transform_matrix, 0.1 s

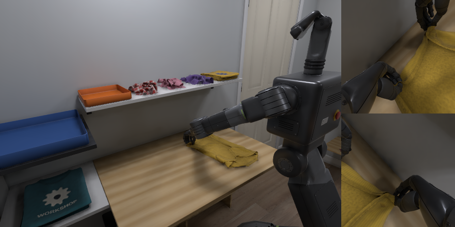R 677 -82 819, 24 9 -97, 91 33 26, 0, tips 15 42 122, 22 55 125, 4 53 124, -12 51 121, -28 53 110. L 607 130 796, 0 0 -100, -98 19 0, 1, tips 16 -43 121, 20 -57 123, 4 -59 123, -13 -59 121, -28 -61 109. Base. Camera -363 877 1493, 80 -48 -35, -53 -85 -5
right matrix: -0.337 0.910 0.242 0.677 0.942 0.325 0.087 -0.082 0.001 0.257 -0.966 0.819; gripper: 0.000; thumb: 0.015 0.042 0.122; index: 0.022 0.055 0.125; middle: 0.004 0.053 0.124; ring: -0.012 0.051 0.121; little: -0.028 0.053 0.110
left matrix: -0.186 -0.983 0.003 0.607 -0.983 0.186 -0.004 0.130 0.003 -0.003 -1.000 0.796; gripper: 0.001; thumb: 0.016 -0.043 0.121; index: 0.020 -0.057 0.123; middle: 0.004 -0.059 0.123; ring: -0.013 -0.059 0.121; little: -0.028 -0.061 0.109
base: 0.000 0.000 0.000

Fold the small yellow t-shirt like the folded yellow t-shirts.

right matrix: -0.337 0.910 0.241 0.677 0.942 0.325 0.087 -0.082 0.001 0.256 -0.967 0.818; thumb: 0.017 0.053 0.118; index: 0.021 0.047 0.122; middle: 0.004 0.052 0.123
left matrix: -0.186 -0.983 0.002 0.610 -0.983 0.186 -0.004 0.130 0.003 -0.002 -1.000 0.794; gripper: 0.000; thumb: 0.016 -0.047 0.119; index: 0.020 -0.054 0.122; middle: 0.004 -0.058 0.123; ring: -0.013 -0.057 0.121; little: -0.028 -0.060 0.109
